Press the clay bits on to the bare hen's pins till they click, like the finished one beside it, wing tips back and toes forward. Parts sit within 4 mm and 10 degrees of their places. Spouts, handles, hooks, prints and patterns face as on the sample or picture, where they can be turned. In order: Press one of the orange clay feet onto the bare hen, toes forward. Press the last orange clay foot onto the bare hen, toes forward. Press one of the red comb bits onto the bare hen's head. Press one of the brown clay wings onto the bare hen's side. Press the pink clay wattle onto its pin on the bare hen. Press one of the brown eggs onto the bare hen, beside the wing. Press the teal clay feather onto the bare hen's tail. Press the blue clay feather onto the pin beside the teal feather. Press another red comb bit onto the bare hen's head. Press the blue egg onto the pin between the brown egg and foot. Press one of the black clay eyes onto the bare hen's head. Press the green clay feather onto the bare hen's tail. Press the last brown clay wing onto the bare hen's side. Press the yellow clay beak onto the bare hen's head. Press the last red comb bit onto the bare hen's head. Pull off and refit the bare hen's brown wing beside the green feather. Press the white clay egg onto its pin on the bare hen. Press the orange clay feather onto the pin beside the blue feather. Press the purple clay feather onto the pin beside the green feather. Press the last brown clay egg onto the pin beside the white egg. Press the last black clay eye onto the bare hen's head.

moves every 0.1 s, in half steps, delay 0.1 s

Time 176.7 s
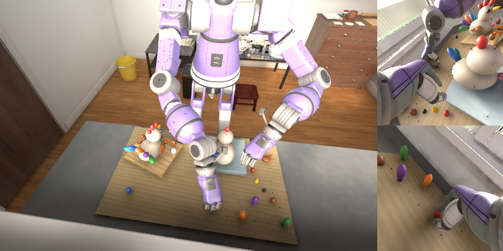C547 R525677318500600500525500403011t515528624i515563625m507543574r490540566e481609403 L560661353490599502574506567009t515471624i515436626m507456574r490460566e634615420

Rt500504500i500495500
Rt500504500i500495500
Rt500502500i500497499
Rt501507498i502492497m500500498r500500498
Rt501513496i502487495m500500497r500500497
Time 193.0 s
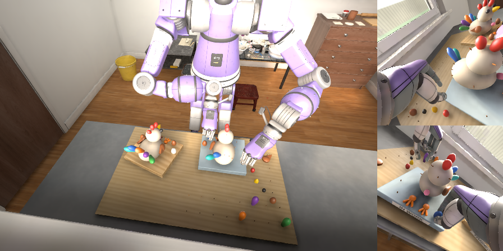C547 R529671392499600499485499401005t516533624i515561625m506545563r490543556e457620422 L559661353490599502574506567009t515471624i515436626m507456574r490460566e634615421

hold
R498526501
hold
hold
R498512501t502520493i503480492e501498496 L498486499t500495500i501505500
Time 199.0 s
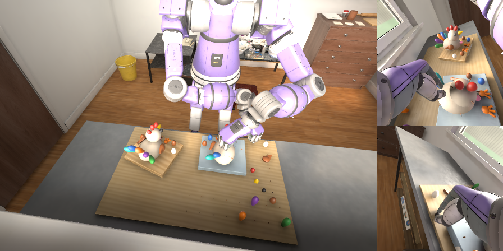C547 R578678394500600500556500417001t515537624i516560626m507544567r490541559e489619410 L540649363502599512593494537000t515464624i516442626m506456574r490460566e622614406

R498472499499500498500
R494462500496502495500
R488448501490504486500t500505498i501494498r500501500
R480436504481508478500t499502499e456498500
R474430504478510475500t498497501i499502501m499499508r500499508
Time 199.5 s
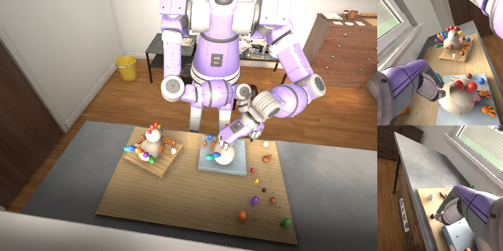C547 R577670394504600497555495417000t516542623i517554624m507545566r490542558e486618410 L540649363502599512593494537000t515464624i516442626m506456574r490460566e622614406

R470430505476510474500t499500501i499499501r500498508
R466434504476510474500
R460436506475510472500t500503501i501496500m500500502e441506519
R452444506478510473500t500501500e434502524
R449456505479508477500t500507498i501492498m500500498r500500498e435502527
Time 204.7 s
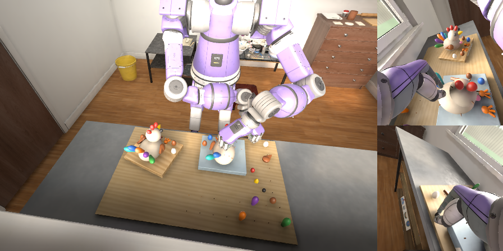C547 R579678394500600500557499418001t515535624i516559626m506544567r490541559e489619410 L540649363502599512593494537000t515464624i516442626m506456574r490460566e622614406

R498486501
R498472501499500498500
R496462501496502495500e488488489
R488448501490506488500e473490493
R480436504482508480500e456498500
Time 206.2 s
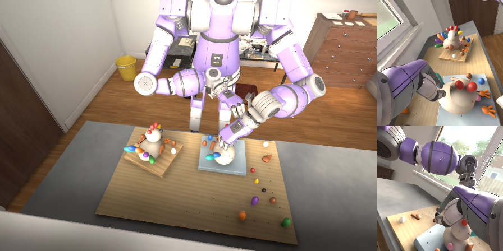C547 R558644394540582459530446421001t515535624i516559626m506544566r490541559e456619421 L540649363502599512593494537000t515464624i516442626m506456574r490460566e622614406

R420506505475510472500e423492573
R420506505476510474500e432488568
R423504506476508474500e443486561
R425504501478508473500e455488551
R448510486478508473500e483500528
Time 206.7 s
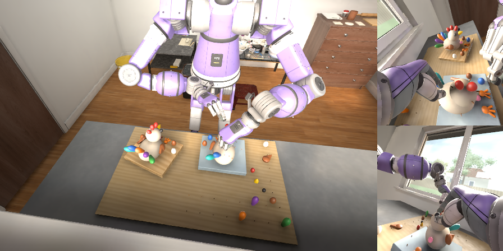C547 R538643395553559439507425434001t515535624i516559626m506544566r490541559e437617438 L540650363502599512593494537000t515464624i516442626m506456574r490460566e622614406

R474518468478510475500e512514505
R501520462485506486500
R515518466
R513512481
hold
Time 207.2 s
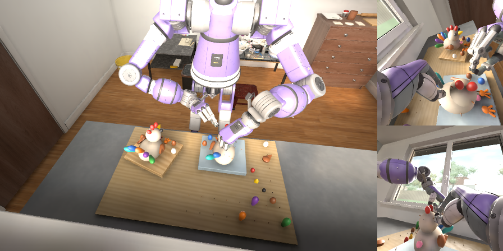C547 R532647388557541429492417445001t515535624i516559626m506544566r490541559e438619440 L540649363502599512593494537000t515464624i516442626m506456574r490460566e622614406

hold
R500500500
hold
R502500499500502500500 L500504500
R504502499499504502500 L500506500
R504504499499504502500 L500510500
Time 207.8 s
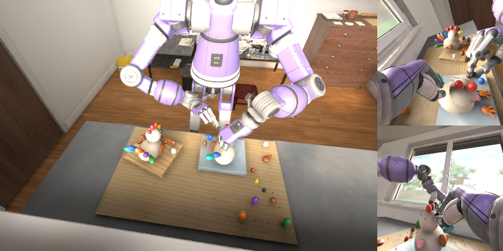C547 R533647387556541428491417446001t515535624i516559626m506544566r490541559e439620439 L540650363502599512593494537000t515464624i516442626m506456574r490460566e622614406

R505504496 L500510500
R505502496 L500510500
R505502494 L500510500
R503502495 L500508500
R503502495 L500508500
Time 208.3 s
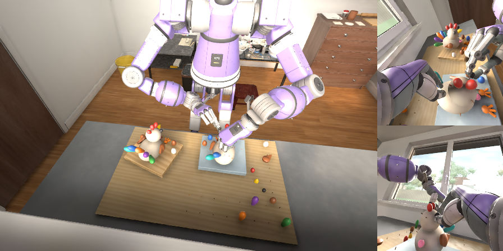C547 R534648386555541428491416446001t515535624i516559626m506544566r490541559e441621439 L540652363502599512593494537000t515464624i516442626m506456574r490460566e621615407

R501502498
hold
hold
R502500499t501505499i501496499m500501499r500501500
R501500498t500502500i500499500m500500499r500501500
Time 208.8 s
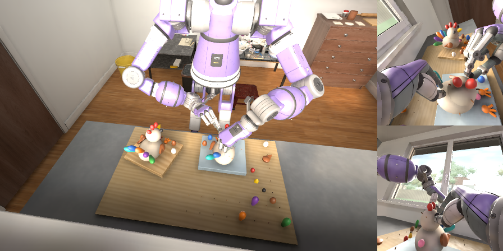C547 R534648386555541428491416446001t515535624i516559626m506544566r490541559e441621438 L540653363502599512593494537000t515464624i516442626m506456574r490460566e621615407

R501500498t500499500i500501500m500499500r500499500
Rt500499500i500501500m500499501r500499500
Rt500498500i500502500
Rt500498500i499503500
R498498501t500495500i499505500m500500501r500500501
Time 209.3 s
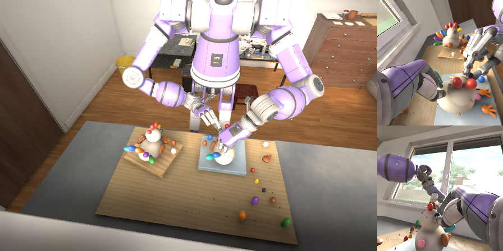C547 R535648385555541428491416446005t515532625i516562626m507543566r490541559e441621438 L540653363502599512593494537000t515464624i516442626m506456574r490460566e621615407

R495496506t500497500m500500504r500499504
R491492511t500498500m500500505r500499505
R487492514m500500505r500500505
R490494509i500499500m500500502
Rm500500502r500500502
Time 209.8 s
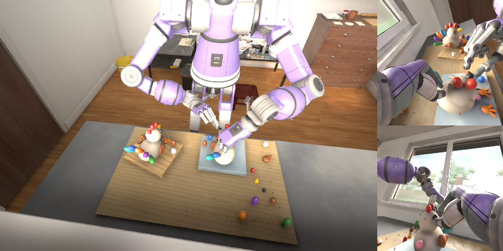C547 R532647387555541428491416446010t515529625i515566626m507543572r490540565e439620440 L540653363502599512593494537000t515464624i516442626m506456574r490460566e621615407

Rm500500502
hold
Rt500504500i500495500
Rt500506500i501492500 L500506500
Rt500506500i501492500 L500510500
R502502499t500505500i501492500 L500512500
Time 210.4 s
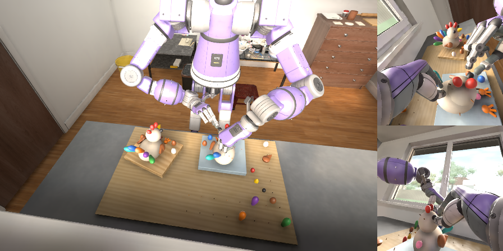C547 R532647387555541428491416446002t515534625i516559626m507543574r490540566e439620440 L540654363502599512593494537000t515464624i516442626m506456574r490460566e621615407

Rt500505500i501493499 L500512500
Rt500505500 L500514500
R499500498t500506500 L501516502
Rt501505499i501495499 L501518502t499499500
Rt501513495i502486495m500501498r500500498
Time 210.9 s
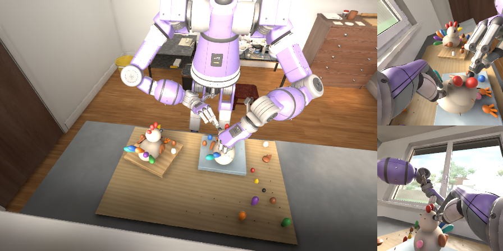C547 R533647387555541428491416446000t515540625i517552626m507543574r490540566e439620440 L540654363502599511593494537001t516465624i516442626m506456574r490460566e621616407

R501500496t501505498i501493498m500500497r500500497 Lt498499500
R504502493i501495498m500500497r500500497
R509506487m500500497r500500497
R510508485i501497499r500501498
R511508482t500505499i500499500m500500501r500500501 Lt497499501
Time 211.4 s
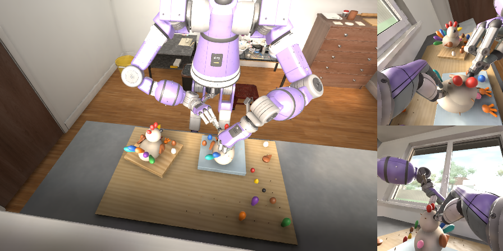C547 R533647387555541427491416446000t515539625i517549625m507544570r490540561e440620439 L540654363502599512593494537000t516464624i516442626m506456574r490460566e621616407

R515510479t500507498i500497499r500500503
R515512479t502514496i502489496r500500502 L502518499t498499500
R516512477t505531486i506471485m500500498r500501498
R515512475t504530486m500500497r500500497
Rt503518493i503483493m500500497r500500497 Lt500499500
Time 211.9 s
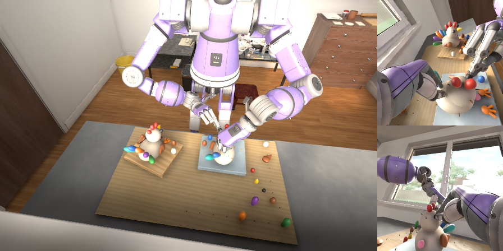C547 R534648386555541427491416446000t514542624i517550625m507543570r490541562e441621439 L539654364502599511593494537000t513465625i516442626m506456574r490460566e621616407

Rt503515495i502486495m500500497r500501497 Lt501499500
Rt503514495i502487495m500501498r500501498
Rt502501500i500501500m500500501r500500501
Rm500500504r500499504
R514512477m500500505r500499505 L503516497t502501500i500498500
R506506486t502501500i500502501 L504506499t502507499i499493499
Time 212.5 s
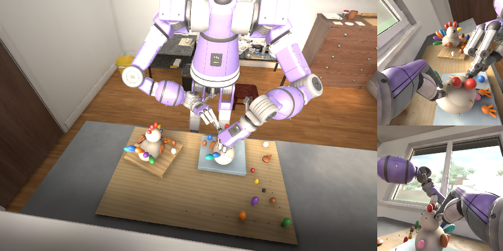C547 R534647386555541427491416446000t513540625i517551625m507544569r490541562e441621439 L539654364502599511593494537000t514464625i516442626m506456574r490460566e621616407

R497500497t502498500i499505501m499500503r500500503e493494498 L505496496t502515499i499487500
R485494506500500500500t501496500i499507500m499500503e486488502 L511486486501498502500t502523499i499484500
R477494513502500499500t501496500m500500502r500500502 L517480474498494501500t500515500i500487500
R469502507513502500500i499505499 L529486458498482499500t499506501i500493500
R469512493524504503500 L542496444498472499500t499499501
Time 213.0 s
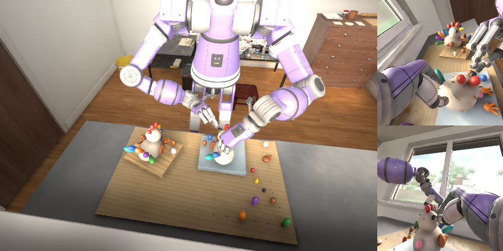C547 R531647388555542428491417445000t515537625i516556626m506544574r490541566e438619440 L542652361501599511592494539028t516484624i515425625m506456574r490460566e622615407

R475518480531506507500i500501500 L552502430498464499500
R484520475533506507500 L552506428496464499500
R486522473535508506500 L552506428495464497500
R488522472535506506500e494480481 L551508431495464497500
R489522470536506508500e496478474 L552508428496464499500
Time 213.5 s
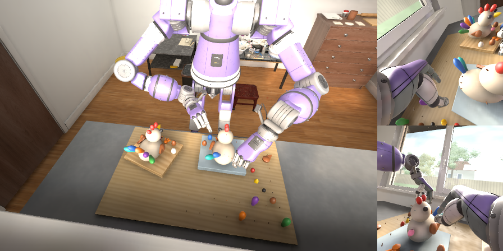C547 R525652384550561439491433426000t515536625i516558625m506544574r490541566e433614440 L553652344500600509577495563029t515483625i515423626m506456574r490460566e624612407

R490522472536506508500e500478471 L552510430496464499500
R492522471536506508500 L551510431495464497500
R491522469535508506500 L551510431495462497500
R491522469535508506500 L550510429495464497500
R490524472538506508500 L552512428495464497500
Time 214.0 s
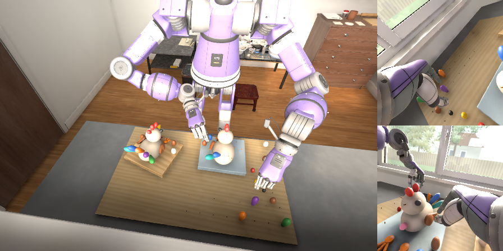C547 R522658377542580458490458410000t515536625i516558625m506544574r490541566e433609433 L567654326499600505553496585029t515483625i515423626m506456574r490460566e623612405

R491524469536506508500e510472457 L550512429495464497500
R492526471535506506500e514472456 L551514431495464497500
R492528473535506506500 L549516431495464497500
R491526476533506507500 L546516436496466499500
R494522481524506505500 L533516451498474499500
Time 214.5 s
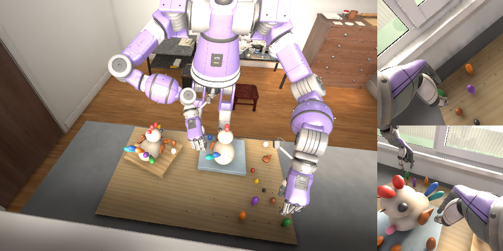C547 R520665370536592483487487402000t515536625i516558625m506544574r490541566e436603423 L580657308499600502523499597029t515483625i515423626m506456574r490460566e616610399

R497518488518504503500 L524518468498484499500
R499512496 L510512485498492499500
L505506494
hold
hold
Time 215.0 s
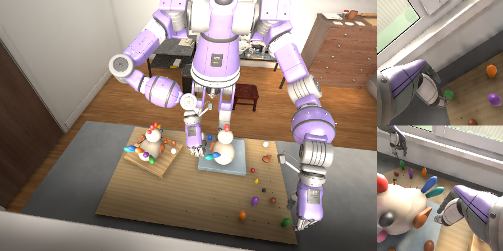C547 R519668368533594495484500401000t515536625i516558625m506544574r490541566e438601419 L585660300500600500510500600029t515483625i515423626m506456574r490460566e611609395

hold
hold
R500502500
hold
R500502500
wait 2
L500518500t500494500i500505500
L500536500
L500548500t500495500i500505500
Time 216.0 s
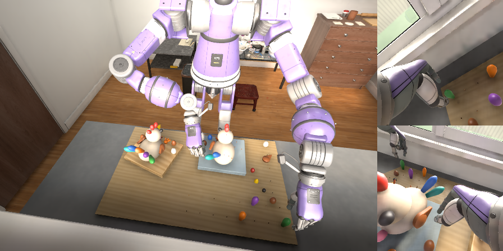C547 R519669368533594495484500401000t515536625i516558625m506544574r490541566e439601419 L585661300500600500510500600027t515482625i515424626m506456574r490460566e611609396

L500542500t500495500i500505500
L500530500t500496500i500506500
L500516500t500495500i500506500
L500506500t500495500i500506500
Lt500495500i500506500
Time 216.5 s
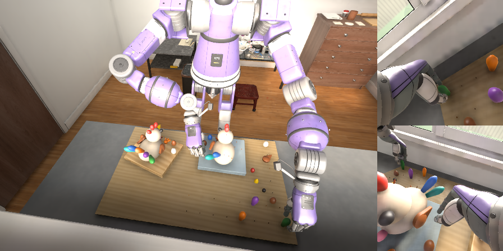C547 R519669368533594495484500401000t515536625i516558625m506544574r490541566e439601419 L585670300500600500510500600014t515474625i515433626m506456574r490460566e608611396

Lt499495500i500506500
Lt499498500
Lt500493498i501508498m500500499r500500499
Lt502485495i503515494m500500497r500500497
L500500500t503479493i504520492
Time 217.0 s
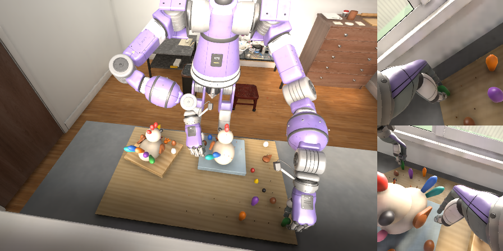C547 R519669368533594495484500401000t515536625i516558625m506544574r490541566e439601419 L585670300500600500510500600008t515470625i515438626m506456574r490460566e608611396

L500492500m500500497r500500497
L499484502t502479493i502520493m500500497r500500497
L496476507502500501500m500500497
L492474515506500505500m500500497r500500497
L483472528514500513500
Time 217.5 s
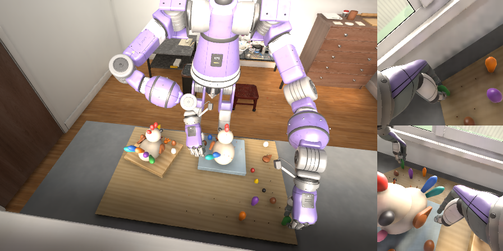C547 R519669368533594495484500401000t515536625i516558625m506544574r490541566e439601419 L585668301500600500510500600006t515469624i515439626m506456569r490460561e609611396

L476476538523502520500m500500497r500499497
L474480545526502524500
L474484547526500526500m500500497r500499498
L472486548528500525500
L470488548529500527500
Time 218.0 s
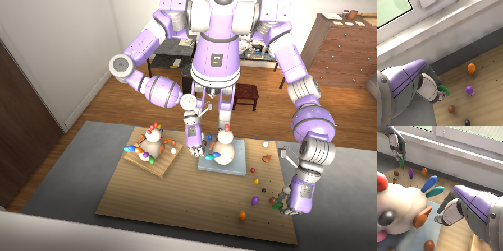C547 R519669368533594495484500401000t515536625i516558625m506544574r490541566e439601419 L579662311483597517511484598006t515469624i515439626m507456565r490459557e613611398

L469490549529500527500t503479493m500499499r500498499
L471494550528500525500e506502505
L471492550528502525500e506502505
L471494550528502525500
L471496550529500527500
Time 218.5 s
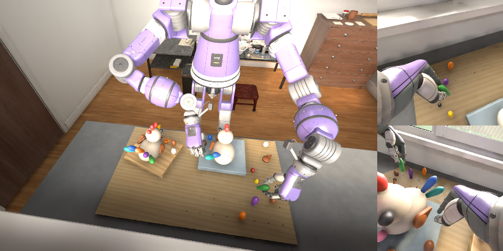C547 R519669368533594495484500401000t515536625i516558625m506544574r490541566e439601419 L570659325463584540518464592007t515469624i515439626m507455563r490457556e614612399

L469496549529500527500
L469496549528500525500
L469498551528502525500
L469500549528502525500
L470502546526500524500
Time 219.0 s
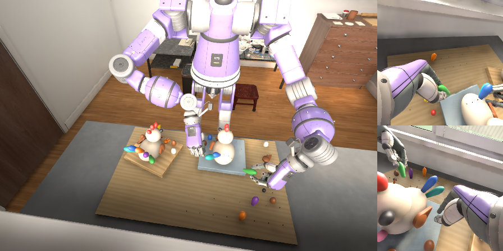C547 R519669368533594495484500401000t515536625i516558625m506544574r490541566e439601419 L562657338446561559528448580007t516469624i515439626m507455563r490457556e613616402

L474504539520500517500
L479506529512500511500
L486504517
hold
hold
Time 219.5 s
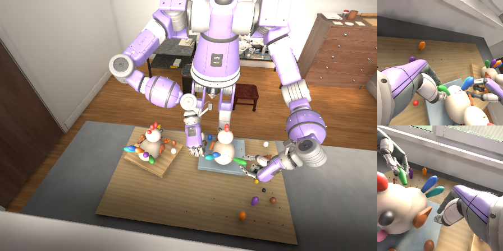C547 R519669368533594495484500401000t515536625i516558625m506544574r490541566e439601419 L555657347439544566536441572007t516469624i515439626m507455563r490457556e612620406

L502502499
hold
hold
R500502500 L498502501
R500506500 L496504501
R500508500 L495506504
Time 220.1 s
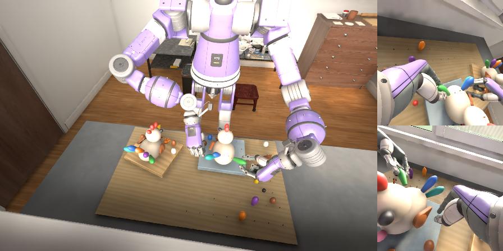C547 R519669368533594495484500401000t515536625i516558625m506544574r490541566e439601419 L555657348439544566536441572007t516469624i515439626m507455563r490457556e612620406

R500508500 L497504503
R500508500 L497502503
R500510500 L497502505
R500508500 L495504506
R500508500 L495504506
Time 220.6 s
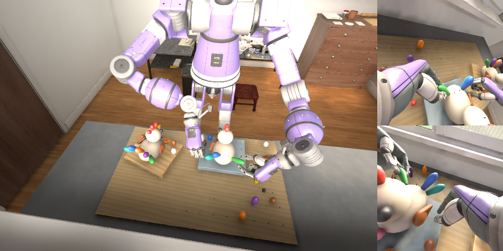C547 R519671368533594495484500401000t515536625i516558625m506544574r490541566e439602420 L554658349439544566536441572007t516469624i515439626m507455563r490457556e612621406

hold
hold
R500500500
hold
Lt502475491i504524490
R500506500 L498500501t504464483i507535482r500500501
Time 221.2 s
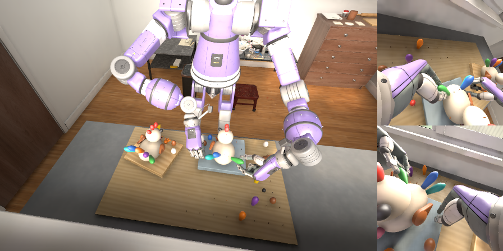C547 R519672368533594495484500401000t515536625i516558625m506544574r490541566e439603420 L554659349439544566536441572007t516469624i515439626m507455563r490457556e612621407

R500510500 L497502503t505462481i503538478
R500512500 L495504506t512463481i499538476
R500516500e505500494 L494506508t515463481i504539477
R500518500501500502500e505502494 L491510511t516461481i506538478r500500499
R500522500 L487512514
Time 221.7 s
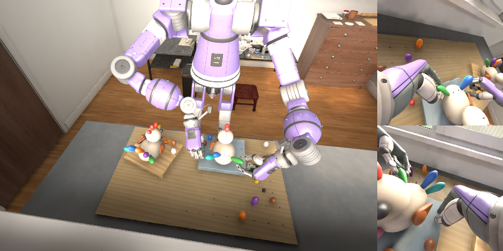C547 R519673368533594494485500401000t516536625i516558625m506544574r490541566e439603420 L553659349439544566536441573005t508467624i517440626m507455563r490457556e612621407

L488514516t516461480
L486516517t511461481
R498522501 L484516517
hold
Rt499499500
hold
